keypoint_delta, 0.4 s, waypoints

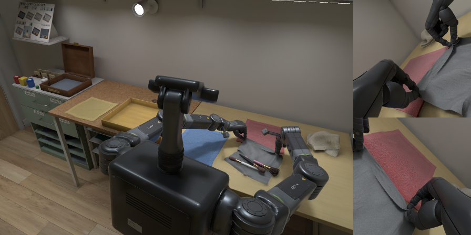R 510 821 961, 1 100 3, 32 -4 95, 0, tips 11 41 122, 17 53 124, 7 45 63, -10 43 56, -22 42 51. L 364 816 1072, 46 88 12, -85 48 -22, 0, tips 13 -42 124, 20 -50 125, 7 -45 63, -10 -43 56, -22 -42 51. Base. Camera 1602, 0 54 84, 100 1 0

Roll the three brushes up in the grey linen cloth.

R502506502501500502501499502t505511496i502489496m500500500r500500500l501500500 L501506501505497504504496505t503483493i500517492m500500500r500500500l500500500 B500500500
